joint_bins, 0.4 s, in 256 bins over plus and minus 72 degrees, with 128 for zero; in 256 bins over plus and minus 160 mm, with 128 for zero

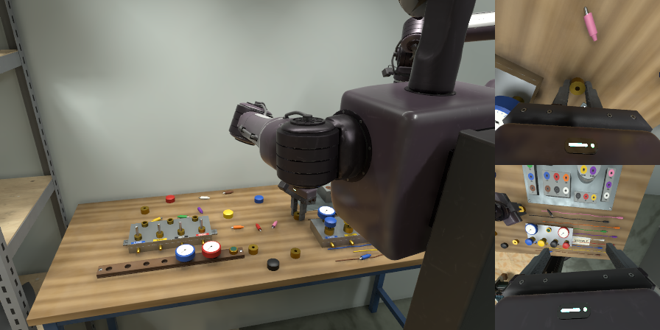R joints -12 132 26 117 -75 40 137, 405 -315 344, 0 0 -100, 0 -100 0, 110. L joints 83 -1 -113 66 -66 3 83, 492 -35 16, 0 0 -100, 97 24 0, 29. Torso joints 775. Base. Camera -369 511 673, 84 -34 -42, -38 -93 1

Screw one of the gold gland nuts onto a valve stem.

128 128 128 128 128 128 128 255 129 128 128 129 128 128 128 52 128 128 128 128
